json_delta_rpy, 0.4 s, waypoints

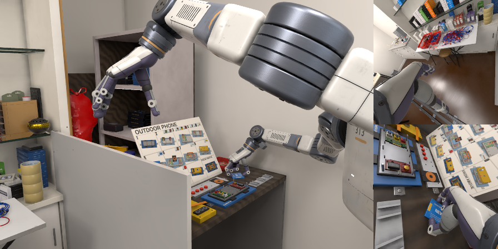R 249 -751 821, 0 0 -100, 100 9 0, 30, tips 15 15 112, 16 77 113, 7 44 67, -9 40 60, -21 40 54. L 618 -92 1225, 0 0 -100, -100 0 0, 96, tips 15 12 123, 21 -106 124, 4 -106 125, -13 -107 122, -28 -104 102. Base. Camera 498 531 1311, -1 -98 -18, -100 1 -1

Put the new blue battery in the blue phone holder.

{"right": {"position": {"x": -0.4, "y": -0.2, "z": 3.9}, "rotation": {"roll": 0.2, "pitch": 0.2, "yaw": 0.0}, "grip": 0.16, "thumb": {"thumb_x": 0.1, "thumb_y": 13.2, "thumb_z": -3.1}, "index": {"index_x": 1.2, "index_y": -11.7, "index_z": -3.2}, "middle": {"middle_x": 0.0, "middle_y": 1.0, "middle_z": -3.9}, "ring": {"ring_x": -1.0, "ring_y": 1.0, "ring_z": -2.6}, "little": {"little_x": 0.0, "little_y": 1.0, "little_z": -2.0}}, "left": {"position": {"x": 0.4, "y": -0.9, "z": -0.1}}, "base": {"forward": 0.1, "left": 0.2, "turn_left": 0.0}}
